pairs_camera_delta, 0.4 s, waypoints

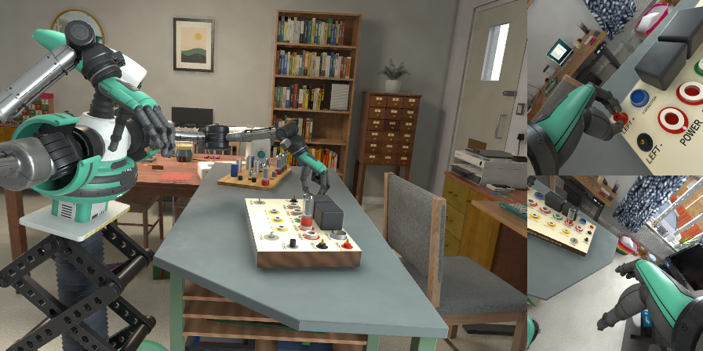R -240 -54 763, -4 97 24, 99 8 -13, 96, tips 15 -12 123, 21 106 124, 4 106 125, -13 107 122, -28 104 102. L 162 60 1277, -6 97 23, -96 -12 25, 17, tips 14 -31 123, 24 -61 124, 6 -64 125, -9 -41 57, -22 -41 52. Base. Camera 433, 5 -97 -24

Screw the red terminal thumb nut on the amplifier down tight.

R: position x=+1 y=+0 z=+0 | L: position x=+0 y=+1 z=-1 rotation rx=+2.8 ry=-49.7 rz=-11.7 grip=-1 thumb thumb_x=+0 thumb_y=-1 thumb_z=+0 index index_x=+0 index_y=+0 index_z=+0 middle middle_x=+0 middle_y=+1 middle_z=+0 ring ring_x=+0 ring_y=-1 ring_z=+0 little little_x=+1 little_y=-1 little_z=-1 | base forward=+0 left=+0 turn_left=+0.0
